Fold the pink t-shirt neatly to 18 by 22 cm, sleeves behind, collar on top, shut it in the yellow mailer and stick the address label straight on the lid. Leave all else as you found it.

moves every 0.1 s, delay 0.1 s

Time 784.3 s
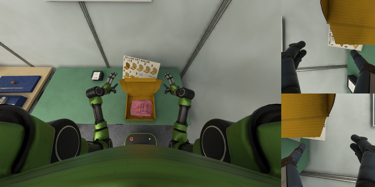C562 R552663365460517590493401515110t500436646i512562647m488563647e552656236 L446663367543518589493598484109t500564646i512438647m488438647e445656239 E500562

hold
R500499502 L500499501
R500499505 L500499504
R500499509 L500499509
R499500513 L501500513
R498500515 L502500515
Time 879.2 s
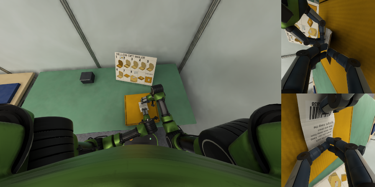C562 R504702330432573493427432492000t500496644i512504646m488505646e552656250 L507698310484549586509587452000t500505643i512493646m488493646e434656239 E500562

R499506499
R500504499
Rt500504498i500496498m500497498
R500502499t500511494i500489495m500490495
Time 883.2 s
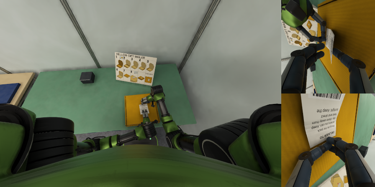C562 R505705331433574493426433493000t500500642i512505647m488506646e552656250 L507695303490552585506586449017t500518645i512483646m488484646e430655239 E500562

L480488493499511500500m500499500
Rt500500501 L478487495499510500500t500501500
Rt500501500i500494498m500496499 L480489496499508500500
Rm500495498 L485491497500506500500t500502501
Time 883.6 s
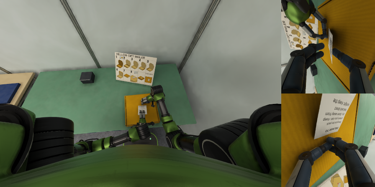C562 R505705331434574493426433492000t500501643i512504646m488506646e552656250 L501692301500553585500585447018t500517645i512483646m488482647e421653236 E500562

Rt500502499i500493497
L496497499
Rt500503499m500494498 Lt500501500
Ri500493497
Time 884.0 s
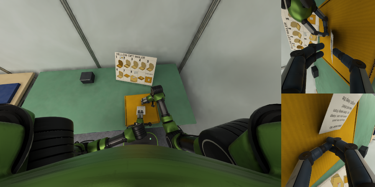C562 R505705331434574493426433492000t500501642i512504647m488505646e552656250 L499690300503553585498585447019t500519646i512483646m488482647e416652233 E500562

Rt500499501i500495498m500497499
hold
Rt500498501i500497498m500498499
Rt500499501i500496498m500497499
Rt500500501i500495498
Rt500501500i500494498m500495498 L500500500
hold
Ri500495498m500496498
Rm500496498
Ri500494497m500495498
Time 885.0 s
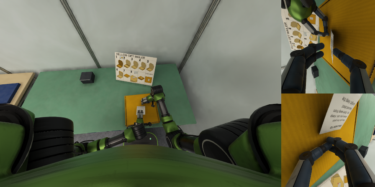C562 R505705331434574493426433492000t500501643i512504647m488505646e552656250 L498690300503553585498585447020t500519645i512483646m488482647e416652233 E500562

Rt500501499
Rt500502499
Rt500503498i500493497m500493497
Rt500507496i500489495m500491496
Rt500503499i500492497m500494498 L500500500t500499500
R499500499t500499501i500495498m500498499 L500501501
R500497499t500500501 L500502502t500498500i500501500m500501500
R500495499t500498501i500497499m500498499 L500504502t500495498i500504499m500504499
R501492499t500499501 L500504501t500493497i500505498m500506498
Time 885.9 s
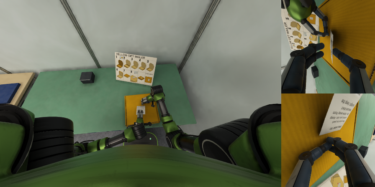C562 R505705331434574493426433493000t500500643i512504647m488505646e552656250 L498690301503553585498585447018t500518645i512483646m488483646e417652233 E500562

R502490499 L500505500t500494497i500505498
R503489499t500501500i500496498m500497499 L500504498t500498499i500502499
R505490499500500501500 L500504497t500499500i500502500
R507490499500500502500 L500503497i500500501
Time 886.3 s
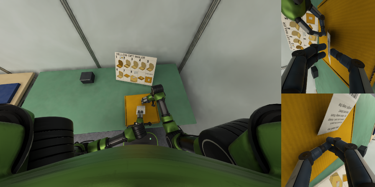C562 R506702330434574493426433493000t500499644i512504647m488505646e552656250 L498692301503553585498585447007t500512643i512488645m488488645e417652233 E500562

R510491500 L500503498t500499500i500501500
R512491500500500502500t500497501i500499499m500500499 L500502498m500501500
R514492500500500502500i500500499m500501500 Lt500497499i500503499m500503499
R514494500 Lm500503500
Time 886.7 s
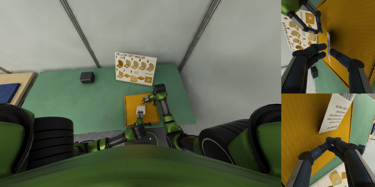C562 R509699331432573493427432493000t500498644i512504647m488505646e552656250 L498693301503553585498585447006t500511643i512488645m488489645e416651233 E500562

R512495500t500498500i500499499m500499499 Lt500498500
Lt500498500i500502500
R504498499 Li500502500m500502500
Rm500499500 Lt500498500i500502500
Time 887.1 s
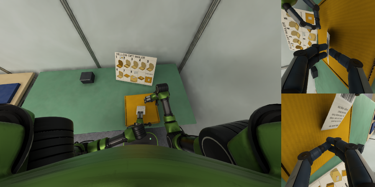C562 R512698331431572493428431493000t500498643i512504646m488505646e553656249 L498693301503553585498585447000t500508642i512491644m488491645e416651233 E500562

Li500502500m500502500
Lt500498500i500502500
Li500503499m500502499
Lt500497499m500503499
